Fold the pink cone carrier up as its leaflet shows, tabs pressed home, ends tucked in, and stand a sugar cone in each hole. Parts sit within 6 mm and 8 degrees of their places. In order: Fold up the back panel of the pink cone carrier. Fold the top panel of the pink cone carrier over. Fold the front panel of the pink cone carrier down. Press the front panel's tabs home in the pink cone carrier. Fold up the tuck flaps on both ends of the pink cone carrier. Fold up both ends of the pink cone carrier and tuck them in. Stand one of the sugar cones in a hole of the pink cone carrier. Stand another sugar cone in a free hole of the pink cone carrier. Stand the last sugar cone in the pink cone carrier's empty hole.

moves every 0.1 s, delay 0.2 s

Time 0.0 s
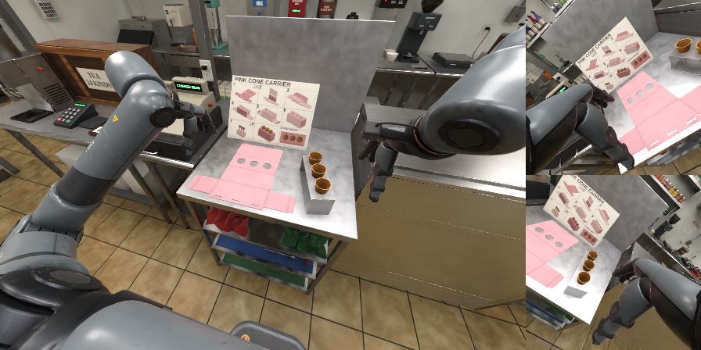C547 R558571315500600500528500596096t517487622i529606624m506607625r482607621e624550247 L456581357500600500472500404096t517513622i529394623m506393625r482393621e396589287

hold
B500500502
B500500509
B500500519
B500500529
L498500500 B500500537
R498500501 B500500545
B500500552
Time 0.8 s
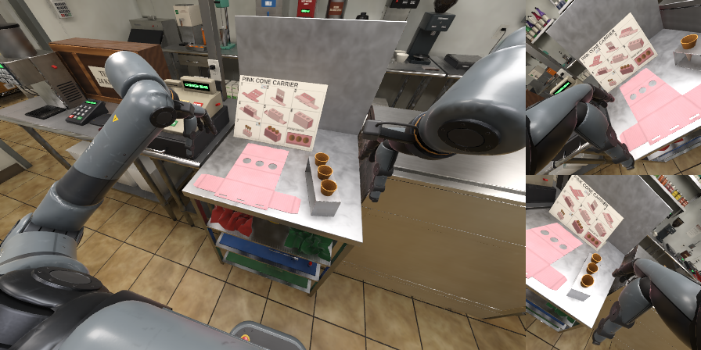C547 R558571315500600500528500596096t517487622i529606624m506607625r482607621e623550249 L456581357499600500472500404096t517513622i529394623m506393625r482393621e394588285

L499500499 B500500559
B500500564
B499500570
L499500500 B499500575
R499499499 B500500579
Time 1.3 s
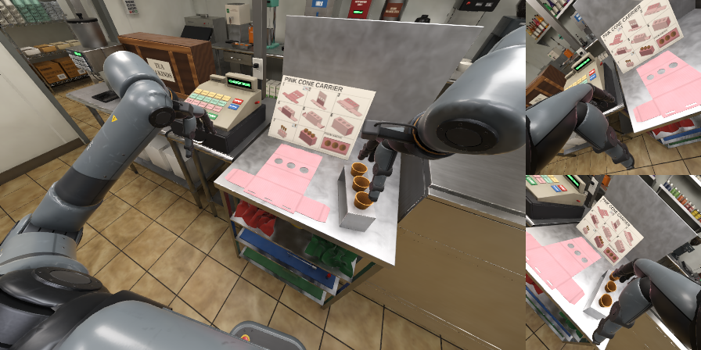C547 R558572316500600500528500596096t517487622i529606624m506607625r482607621e624550248 L455581357500600500472500404096t517513622i529394623m506393625r482393621e395589286

B500500581
B500500582
B500500583
B500500583
B499500581
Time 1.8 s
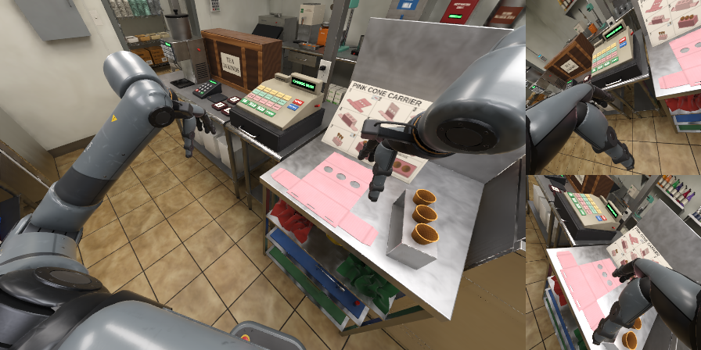C547 R558571315500600500528500596096t517487622i529606624m506607625r482607621e623550252 L455581357500600500472500404096t517513622i529394623m506393625r482393621e393589283

B499500579
B500500576
B500500570
B500500564
B500500558
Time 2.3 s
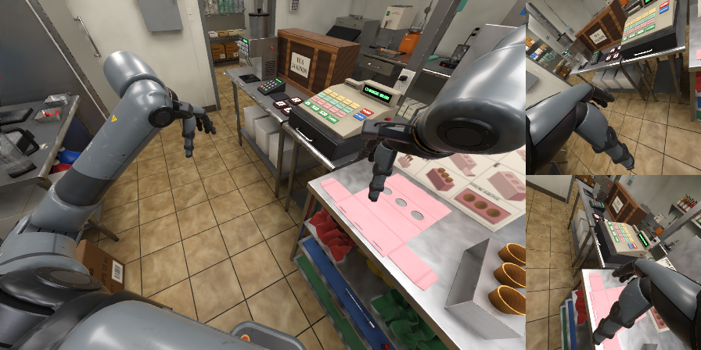C547 R558571315500600500528500596096t517487622i529606624m506607625r482607621e624550248 L455581357500600500472500404096t517513622i529394623m506393625r482393621e396589286

B500500552
B500500544
L501500500 B500500535
B500500527
R502500499 L502499500 B500500518
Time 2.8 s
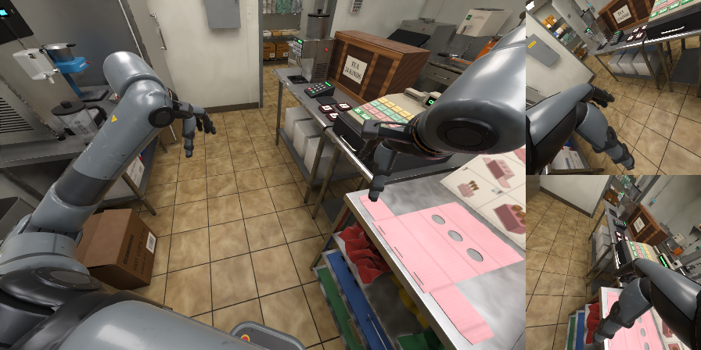C547 R558571315500600500528500596096t517487622i529606624m506607625r482607621e624550249 L455581357500600500472500404096t517513622i529394623m506393625r482393621e395589285

B500500509
B504500502
L501500500 B515500500
B530500499
B544500499
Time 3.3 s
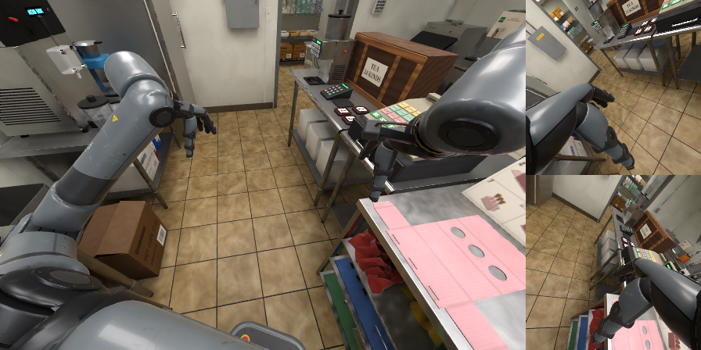C547 R558571316500600500528500596096t517487622i529606624m506607625r482607621e625550250 L456581358500600500472500404096t517513622i529394623m506393625r482393621e396589289

B553500499
B557500500
B557500500
B552500500
B543500500
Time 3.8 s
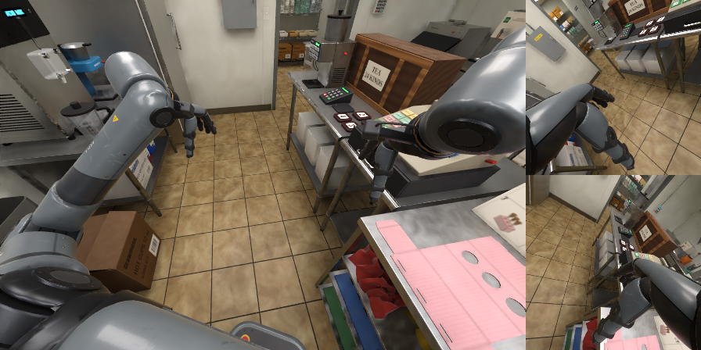C547 R558572315500600499528500596096t517487622i529606624m506607625r482607621e625550250 L456582357500600499472499404096t517513622i529394623m506393625r482393621e396588289

B530500500
B516500500
B504500497
B499500489
B499500478
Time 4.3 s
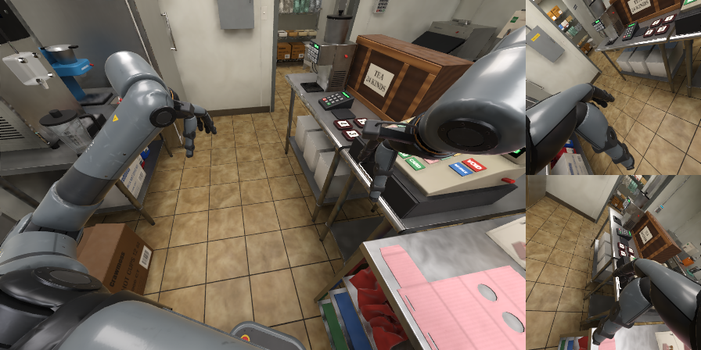C547 R558572315500600499528501596096t517487622i529606623m506607625r482607621e624550246 L456582357499600499472499404096t517513622i529394623m506393625r482393621e395588285

R502500500 L502500500 B500500466
B500500457
B500500449
R501500498 L501499499 B500500442
B500500435
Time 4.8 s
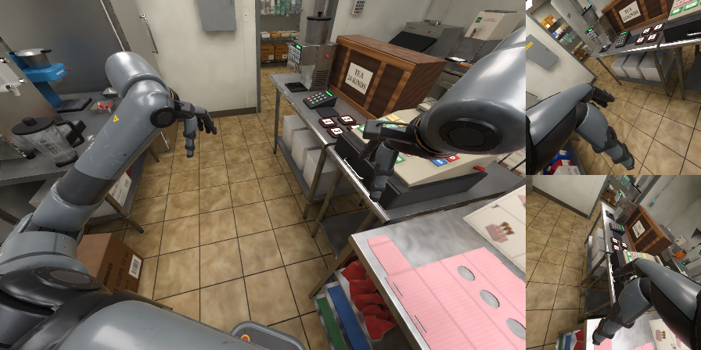C547 R558571315500600499528500596096t517487622i529606623m506607625r482607621e625550244 L456582357500600500472499404096t517513622i529394623m506393625r482393621e397588288

L501499499 B500500429
B500500424
B500500421
B500500419
B500500419
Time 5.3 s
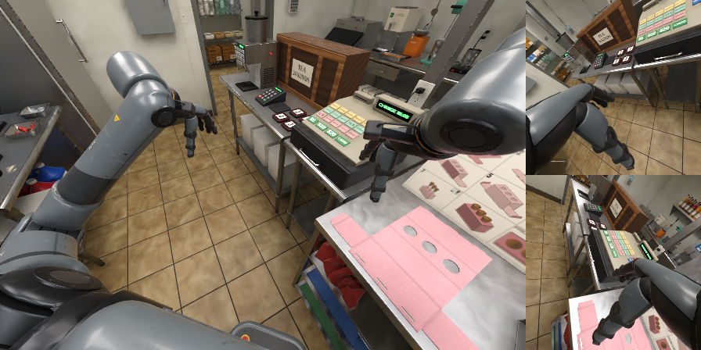C547 R558571315500600500528500596096t517487622i529606623m506607625r482607621e625550243 L456581358500600500472500404096t517513622i529394623m506393625r482393621e398588290

B500500419
B500500422
R500500500 B500500426
B500500431
B500500437
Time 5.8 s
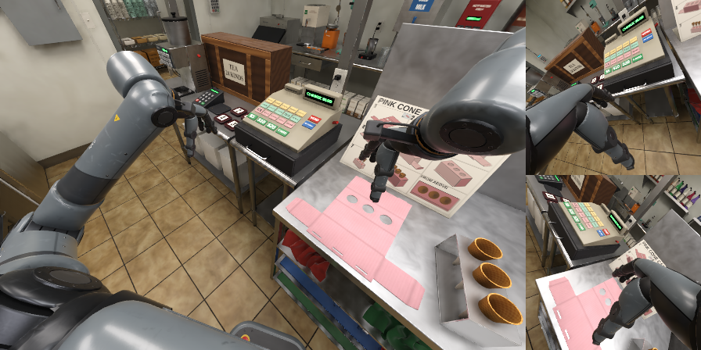C547 R558571315500600500528500596096t517487622i529606623m506607625r482607621e624550247 L456581358500600500472499404096t517513622i529394623m506393625r482393621e396588287

B500500444
B500500452
L499500499 B500500461
B500500471
R498500500 L498500500 B500500482
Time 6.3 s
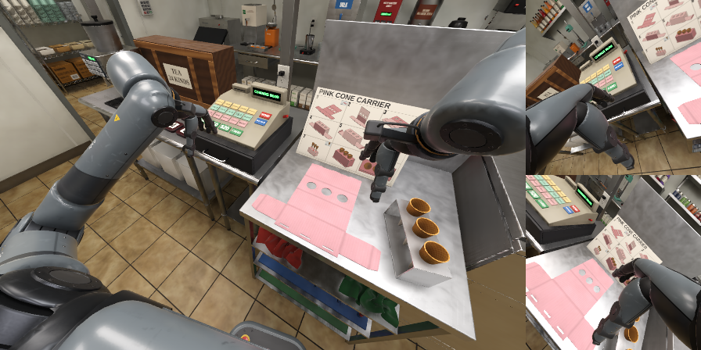C547 R558571315500600500528500596096t517487622i529606623m506607625r482607621e624550247 L456581358499600500472500404096t517513622i529394623m506393625r482393621e396588287

B500500492
R498500501 L498500500
hold
hold
hold
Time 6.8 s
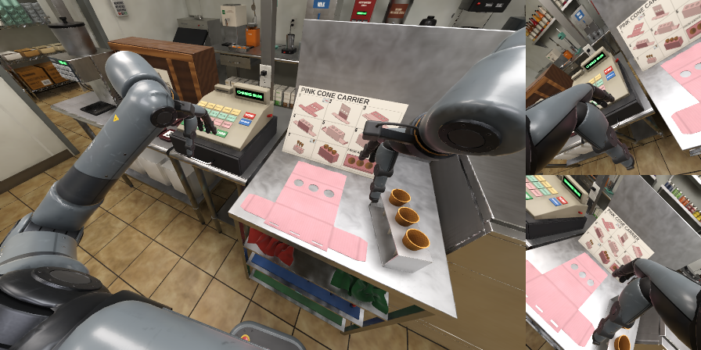C547 R558572315500600500528500596096t517487622i529606623m506607625r482607621e624550247 L456581357500600500472500404096t517513622i529394623m506393625r482393621e396588287

hold
R500496500e500497500 L500496500e500496500
R500489500e500489500 L500489500e500489500
R500481500e500481500 L500481500e500482500
R500476499e500477500 L500476499e500477501
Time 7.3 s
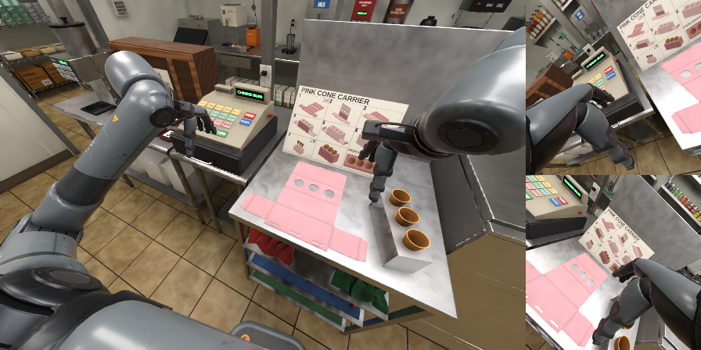C547 R558571315500600500528500596096t517487622i529606623m506607625r482607621e624549247 L456581357500600500472500404096t517513622i529394623m506393625r482393621e396588287

R500474499e499477501 L500474499e500476502
R500476500e500478501 L500476500e500478502
R500479500e500480500 L500480500e500480501
R500481500e500481500 L499482500e500481500
R500482500e500482500 L500482500e500482499
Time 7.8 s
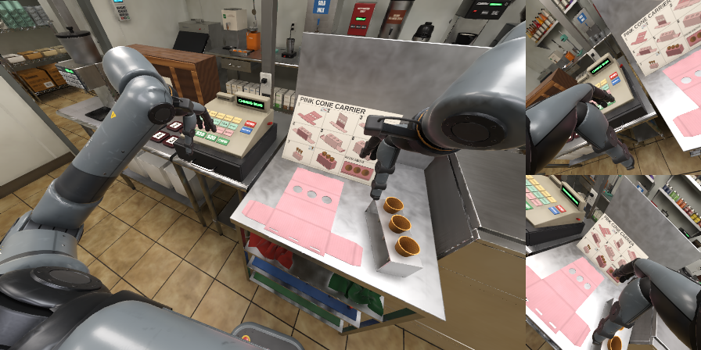C547 R558570315500600500528500596096t517487622i529606623m506607625r482607621e624549248 L456579357500600500472500404096t517513622i529394623m506393625r482393621e396588288

R500487500e501483499 L500486500e500483497
Re501490498
R500499500
hold
hold
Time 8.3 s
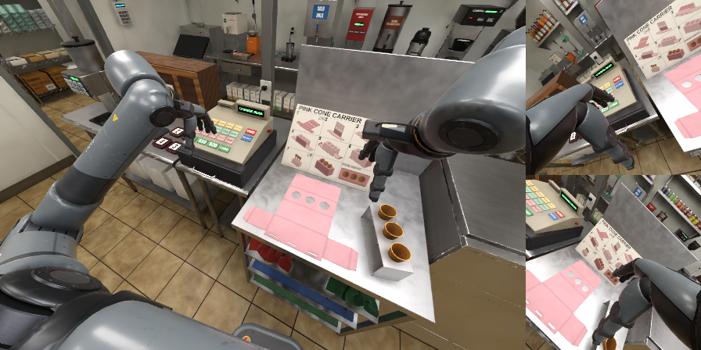C547 R558572315500600500528500596096t517487622i529606623m506607625r482607621e624550248 L456582358500600500472499404096t517513622i529394623m506393625r482393621e396589287

L500499500
hold
R498500499500500501500
R494502498499500504500
R489505497497500508500e501503499
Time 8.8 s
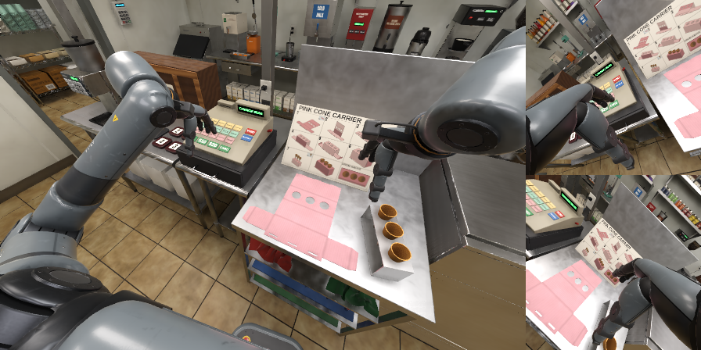C547 R558571315500600500528500596096t517487622i529606623m506607625r482607621e624550248 L456581357500600500472500404096t517513622i529394623m506393625r482393621e396588287

R484507496495500512500e500503500
R480507495493501515500e500504501
R474507494491502520500e500507501
R469505492489503524500e500509502
R466501491487504527500e500509501
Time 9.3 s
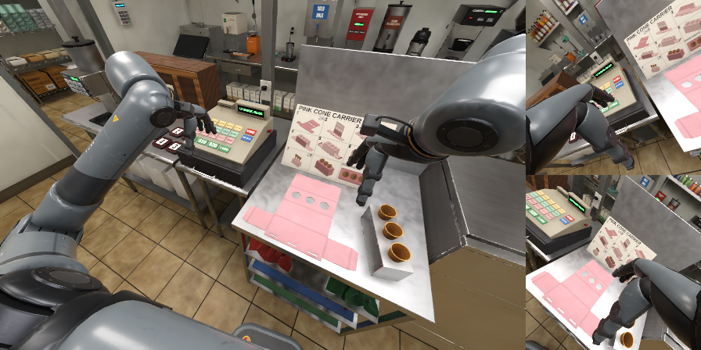C547 R547575313475596489528518594096t517487622i529606623m506607625r482607621e624552248 L456581358500600500472500404096t517513622i529394623m506393625r482393621e396589287

R463497491485507531500e500509500
R462491492481510534500e501511499
R464484495477512537500e500515500
R467477501474515540500e499516500
R473471508470518541500e500516498
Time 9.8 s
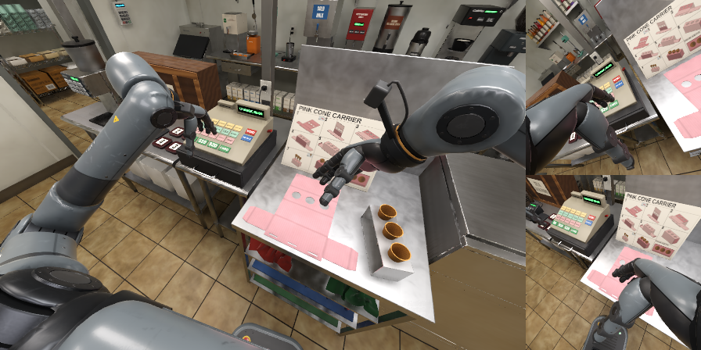C547 R528572308430566473520555581096t517487622i529606623m506607625r482607621e624558249 L456582358500600500472500404096t517513622i529394623m506393625r482393621e396589286

R481465518466521542500e500515497
R492465529461523543500e498516499
R504469541457525543500e498519498
R517477552453526543500e498521496
R529489562450527543500e498520495
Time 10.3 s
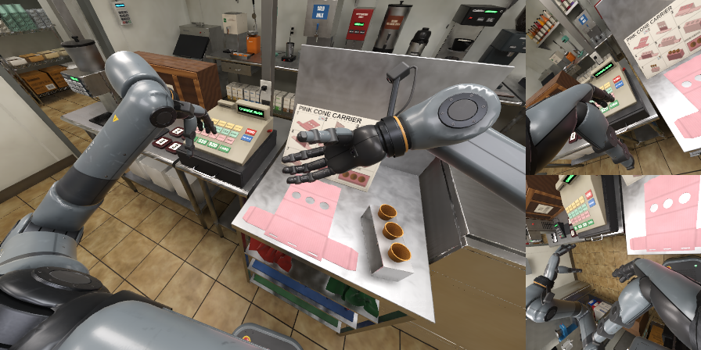C547 R516552318402482492481593530096t517487622i529606623m506607625r482607621e623566249 L456581358500600500472500404096t517513622i529394623m506393625r482393621e396589287

R539505567447527543500e496521497
R544520567444526544500e495522497
R545533563444523545500e493523499
R540544555444520546500e491525501
R531554546443517547500e489526502
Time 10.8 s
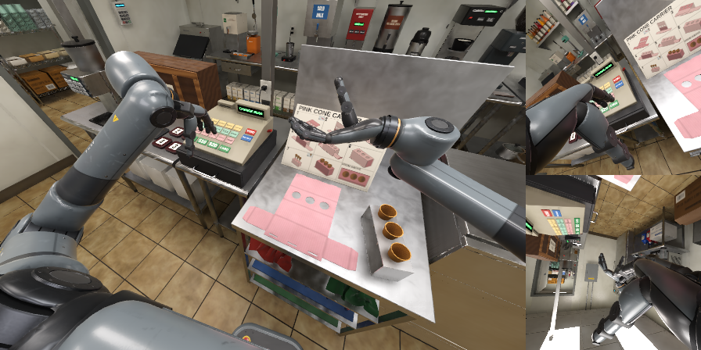C547 R538554358458456579412539475096t517487622i529606623m506607625r482607621e620577248 L456581358500600500472500404096t517513622i529394623m506393625r482393621e396589286

R521560537445515546500e486526505
R511565530447514542500
R503568524451513533500
R496568519455512523500e487506517
R493565514459510512500e488498522
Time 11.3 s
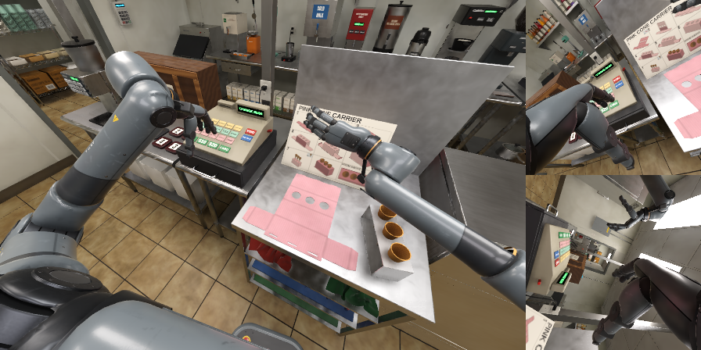C547 R550585378490526596411454503096t517487622i529606623m506607625r482607621e613588252 L456581358500600500472500404096t517513622i529394623m506393625r482393621e396589287

R492560508462507504500e489491525
R494553500465505498500e490487524
R498547493468504495500e490487521
R501541487471503495500
R503535483474502496500
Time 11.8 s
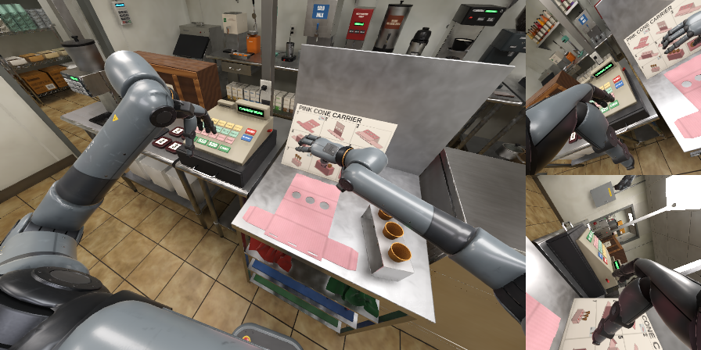C547 R547620381496582557422462549096t517487622i529606623m506607625r482607621e607584264 L456581357500600500472500404096t517513622i529394623m506393625r482393621e396588286

R504529482478501498500
R505523482481501498500
R504519483483501499500
R502513486487500499500
R501509489491500499500
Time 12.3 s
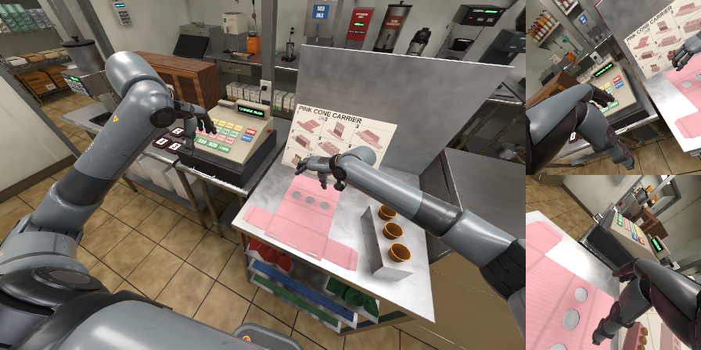C547 R549638371502599517422491562096t517487622i529606623m506607625r482607621e604580269 L456581357500600500472500404096t517513622i529394623m506393625r482393621e396589286

R501505493495500500500
R501502497
R501500499499500500500
hold
hold
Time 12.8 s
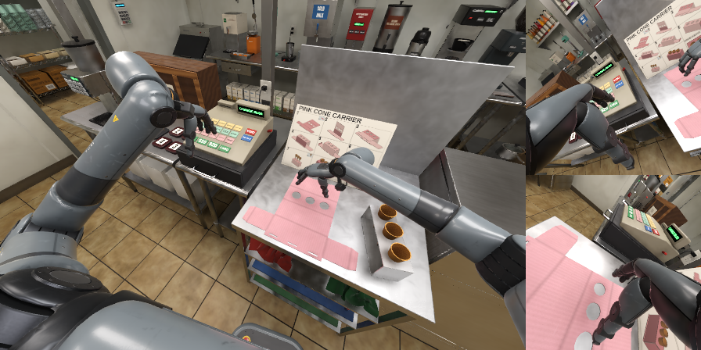C547 R550641366502600505422499562096t517487622i529606623m506607625r482607621e604580270 L456581358500600500472500404096t517513622i529394623m506393625r482393621e396589287

Li500499500
Lt500505498i501494497m500497498r500499500
Lt500513494i501487493m500490494r499494497
Lt500519489i502481488m500486491r499490494
Lt500518488i502480485m500480486r498481487
Lt500512491m500486489r499486489
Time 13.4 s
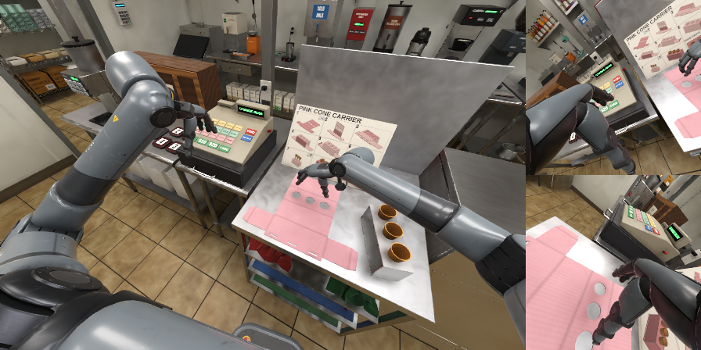C547 R550641366502600505422499562096t517487622i529606623m506607625r482607621e604580270 L456581358500600500472500404096t517524617i530383619m506384619r481387618e396589287

Li501493493m500491493r499492493
Lm500497497r499494494
hold
Lt500502497
Rm500499500
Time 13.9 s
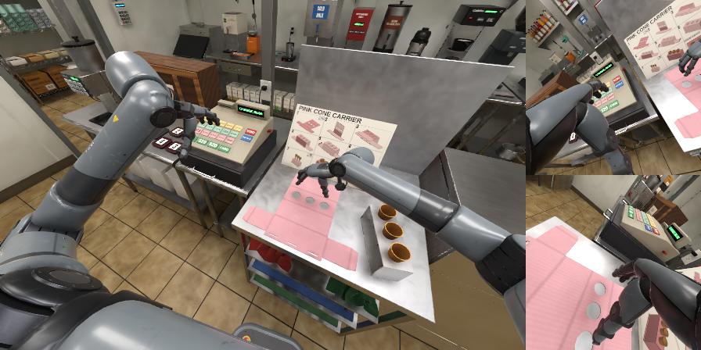C547 R550641366502600505422499562096t517487622i529606623m506607625r482607621e604580270 L456581357500600500472500404096t517536607i532370607m506369608r480370604e396589287

Rm500488501r501494501
Rm500457489r503467498
Ri500499500m500442465r505439475
Rm500457456r504446454
Rm500481467r502471452
Rr500493474
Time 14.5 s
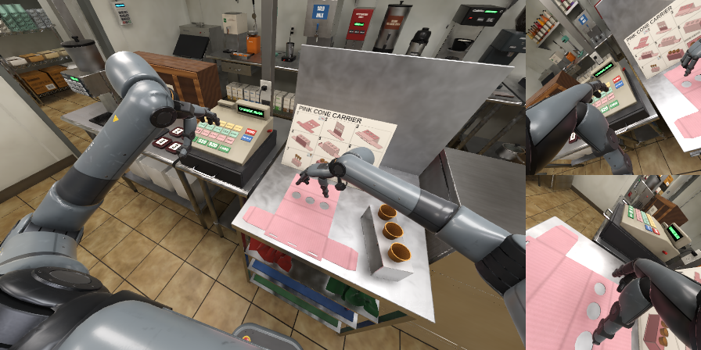C547 R550641366502600505422499562075t517487622i529605624m506553602r486556608e604580270 L456581357500600500472500404096t517537606i532370607m506369608r480370604e396589286

Rm500498493r500498492
Rm500499495r500500495
R500502500t500505501i499490501 L504506498500505500500
R499505501t500510502i499485501 L513518494499515501500
R498508501t500511501i499485497 L519528490499523502500
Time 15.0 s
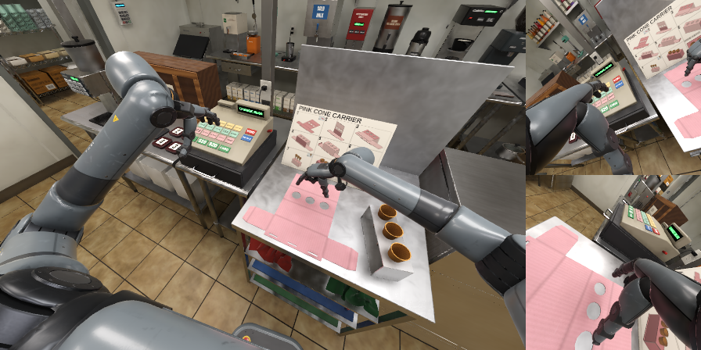C547 R550641366502600505422499562070t517487622i529604624m506544576r487540569e604580270 L456582357500600500471500404096t517537606i532370607m506369608r480369604e396589286

R497509501t500512499i499487489 L521531489499525502500
R497509501t500511494i499487485 L522532489499525502500
R498508501t500513487i499489489 L522531489499526502500
R498509501t500512486i500496495 L521531489499526502500
R498509501t500510490i500497499 L521531490499525502500
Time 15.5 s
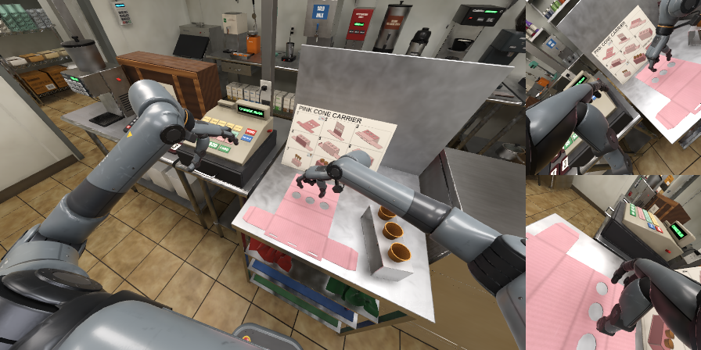C547 R549646367502600504422499562038t517506620i527578612m506544575r487541567e602582271 L467597352496600499434496425096t517537606i532370607m506369607r480369604e397595282

R498509501t500500502i500496499 L522532489499525502500
R498508501t500505503i499489497m500500498r500500498 L522531489499525502500
R498509501t500503498i500498500m500501500r500499500 L521531489499525501500
R498509501t501511493i500496498m500500498r500500498 L521531490499525501500
R497509501t501514492i499493497m500500497r500500497 L521533489499526502500
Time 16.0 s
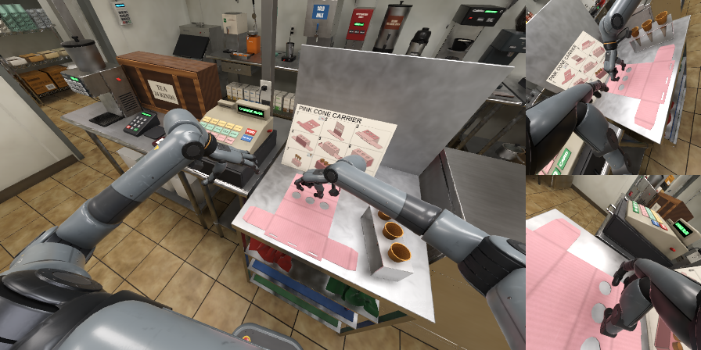C547 R548650368502600504422499562022t517517612i526568608m506544574r487541566e599585272 L478614346491600500407492465096t517537606i532370607m506369607r480369604e400597283

R497508501t500498499i501504501m500500501r500500501 L521538489499526502500
R498509501 L522544489499525502500
R498509501 L522549489499525502500
R498509501 L520552489499525502500
R498508501 L519551490500523501500
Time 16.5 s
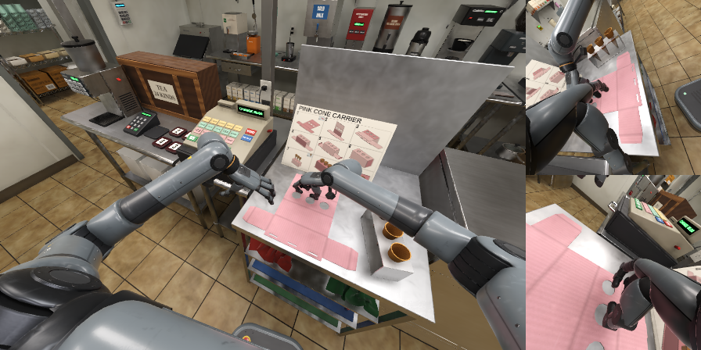C547 R546655368502600504422499563020t518521607i526572609m506544575r487540566e597587273 L490635341488599503402488513096t517537606i532370607m506369607r480369604e408601289

R498507501 L515541492500518501500
L509524495500511501500
L504510498500505500500
R500499499
hold
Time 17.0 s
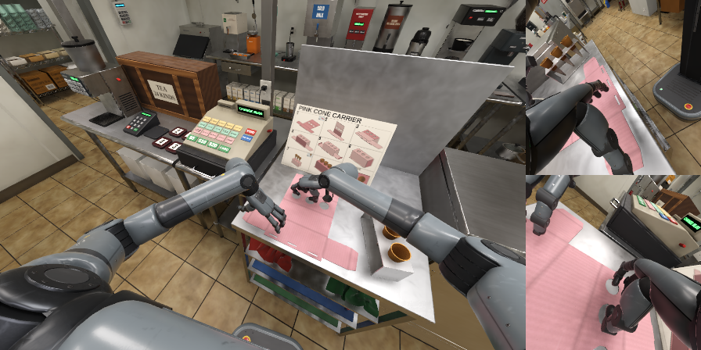C547 R545659369502600504422499563023t517519607i526573609m506544575r487540567e595588273 L497656337487599506412486545096t517537606i532370607m506369607r480369604e415605292

hold
hold
R501506506 L502510506
R501512511500501500500 L504519511
R501513509 L503517509500501500500
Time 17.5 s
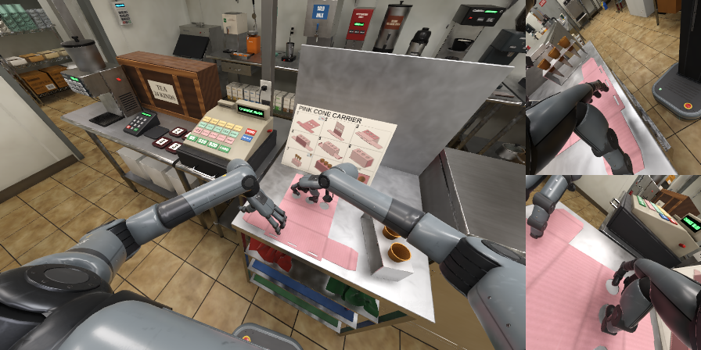C547 R546660370502600505422499563023t517519607i526573609m506544575r487540567e594588274 L498658338488599506412486544096t517537606i532370607m506369607r480369604e416605293

R501510503 L501511504
R500508500 L500508499
R500507499 L500507498
R500505499
Lm500499501
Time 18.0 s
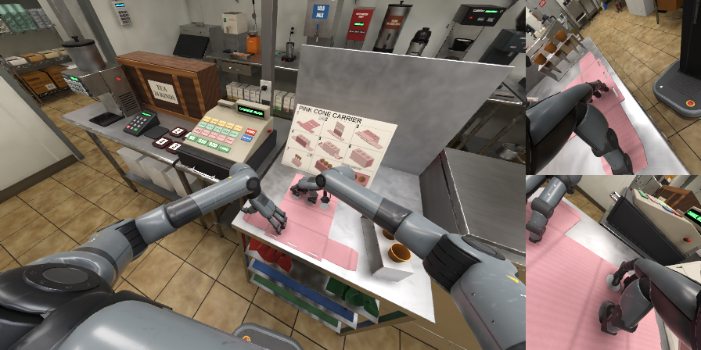C547 R546665372502600504423499563023t517519607i526573609m506544575r487540567e589590276 L499663341489599506412487545096t517537606i532370607m506370607r480369604e419606293

hold
Rt500502500i500498501
R502501500t500508500i499493501
Rt500509501 Lm500499502
Rt500504499i500497499m500500499r500500499
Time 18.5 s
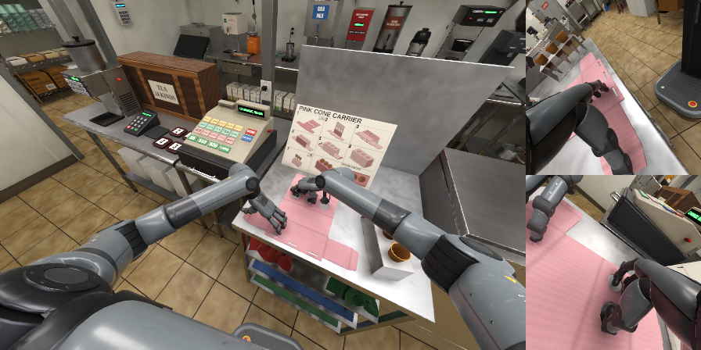C547 R546665372502600505423499563019t517522607i526570609m506544575r487540567e590590276 L499663340490599506411488545096t517537606i532370607m506369607r480369604e419607293

Rt501507497i500494497m500500497r500500497
Rt501510496i499491495 Lm500501502
Rm500500497r500500497 L500505499501500503500m500501502
Rt501507498i499493498m500500497r500500497 Lm500502502
R499500501t501503499i500496499m500500497r500500497 L499505499
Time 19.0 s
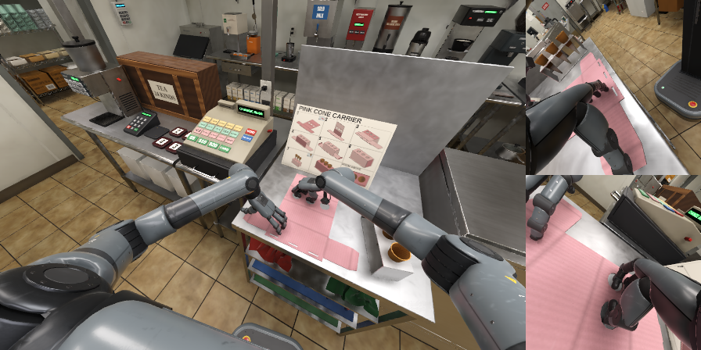C547 R546666372503600505423499563008t517530606i526564607m506544572r487540564e590590275 L499663340490599506412489545096t517537606i532370607m506367607r480369604e419607293

Rt501504499i499494499m500500497r500500497
Rt502506498i500494498m500500497r500500497 Lm500503502
Rt502505498i500496498m500500497 L498504500
R497497502m500500497r500501497 L495503502
R494494503500501500500t502506498i500495498m500500497 L492502504500501503500
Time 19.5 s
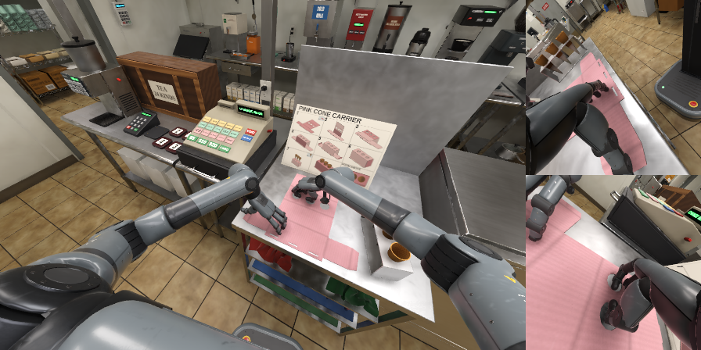C547 R546665372503600505423499563008t517530607i525563608m506544567r487540559e589590276 L499663340490599506412489545096t517537606i532370607m506368607r480369604e419607293

R492495504t501502499i500498499 L490501506m500505503
R493498504500502500500t501504498i500497498m500501498r500502499 L489501507501502503500
R493499504500502500500t501503499i500498499 L490501507m500506504
R494500504500502500500t501505499i499495499 L490501507501501502500
R494500504 L490501507500501501500m500506504
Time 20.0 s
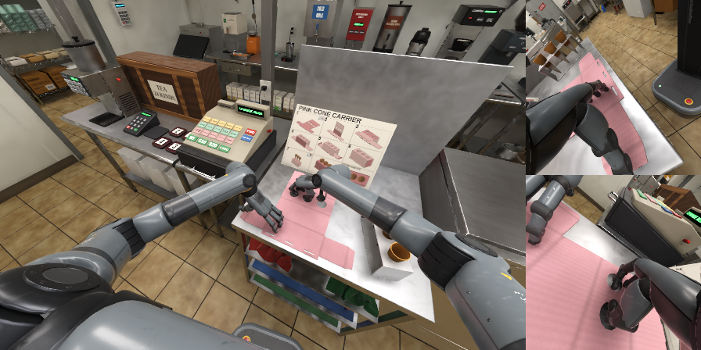C547 R542664374503600504424499565008t517530607i525563608m506545563r486543556e587590277 L495663343489599506413487547096t517537606i532370607m506367606r480369604e418605294

R493500504500501500500t501505498 L489501507500501502500m500506503
R493500504500502500500 L489501507501501502500
R494500504 L490501506501501502500
R496500502 L493501504
Rt501505498
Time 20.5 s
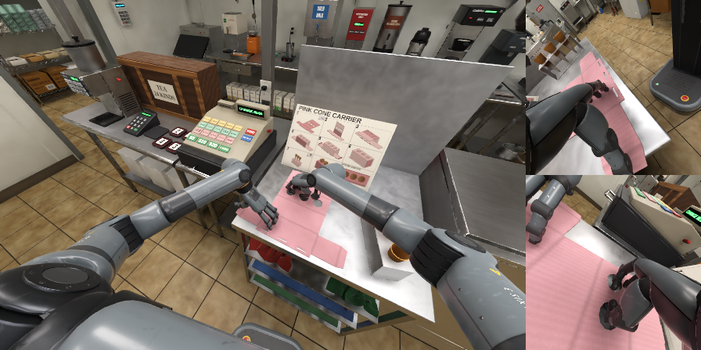C547 R539664376502600504426499567008t517530608i525563609m506545563r486543556e584590279 L491663346489599507414487549096t517537606i532370607m506369608r480369604e417604294

R500500500 L499501500500500501500
L499501500
hold
R500499500501500499500
R501496499504500497500 L499503500
R501491498507500495500t501504498i500496498e516497493 L499504500m500503502
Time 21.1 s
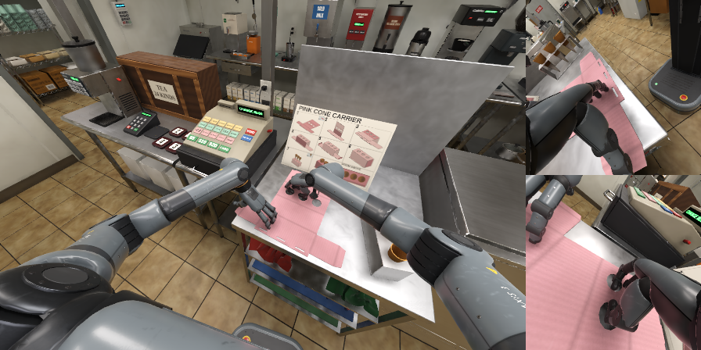C547 R538664376503600505426499567008t517530608i525563609m506545563r486543556e584590279 L490663347489599507414487550096t517537606i532370607m506370608r480369604e417603294

R499482495513500492500t501505498 Lm500503502
R497475492519500489500t501506498i500495498 Lm500503502
R494472488522500488500t501507497i500494497
R491472487522500488500t501508497i499493497 L499503500m500502502
R489473485522500488500t501508496i499492496
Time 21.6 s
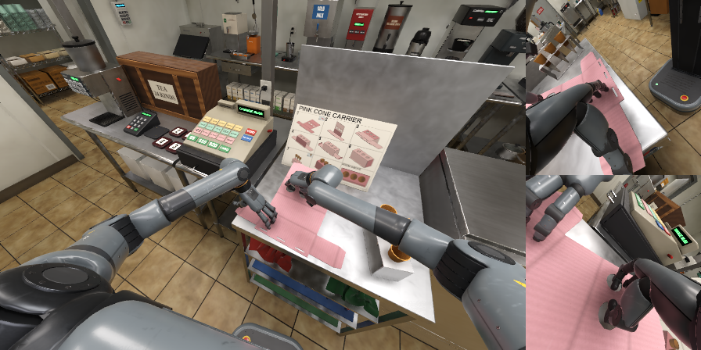C547 R538653373519593531425493566008t518530608i525563609m506545563r486543556e595592270 L490663347490599506414488550096t517537606i532370607m506370608r480369604e417604294

R488475483522499488500t501509496i499491495
R487477481522499488500
R486479479522500487500 L499503500
R485482476522500487500i499492496
R484484474522500487500
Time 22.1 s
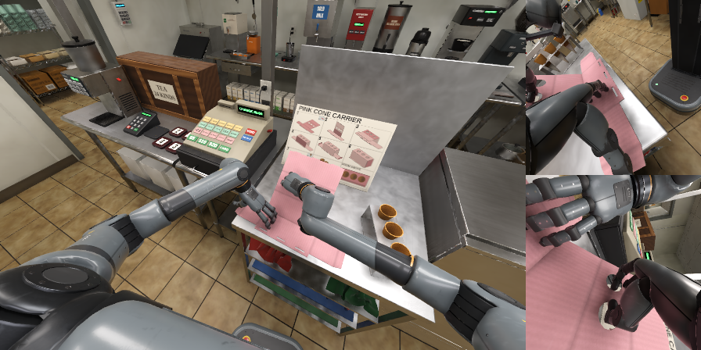C547 R533639365538567564423484561008t517530608i525563609m506545563r486543556e596605257 L490663347490599506414488550096t517537606i532370607m506369608r480369604e417604294

R483488472523500487500
R482491470523500487500
R481494468522500487500t502508496e493512485 Lm500502502
R481497468520500488500e494508491
R487499479513500493500
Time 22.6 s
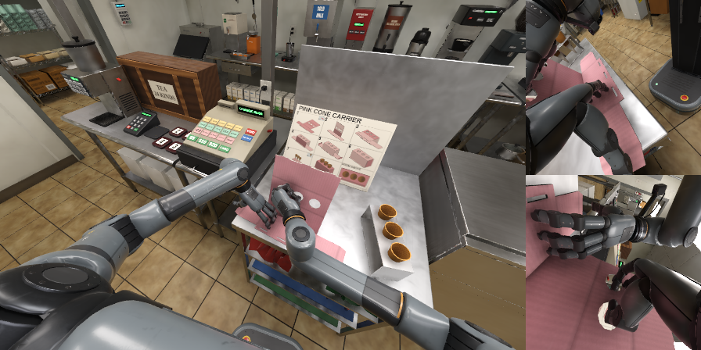C547 R524632350549525584418480554008t517530608i525563609m506545563r486543556e592614245 L490663347490599506414488550096t517537606i532370607m506369607r480369604e417604295

R495498493 Lm500503502
R499498499
R499499500500500500500
R499500499501500500500
hold
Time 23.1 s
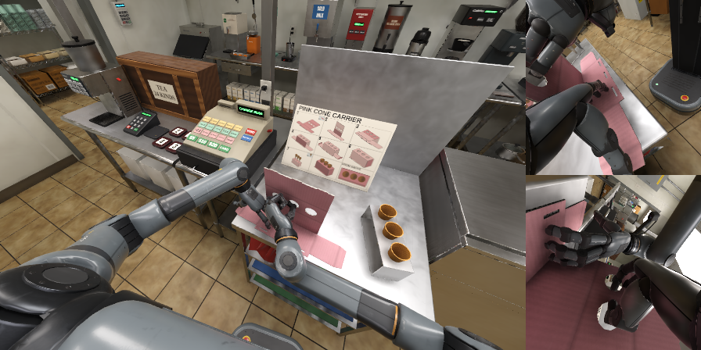C547 R520631344550512586417479551008t518529608i525562609m506545563r486543556e591616244 L490663347490599506414489550096t517537606i532370607m506369607r480369604e416604294

R499499499t501508497i500494497
R499499499500500499500
hold
R499500499501500500500
R499500499
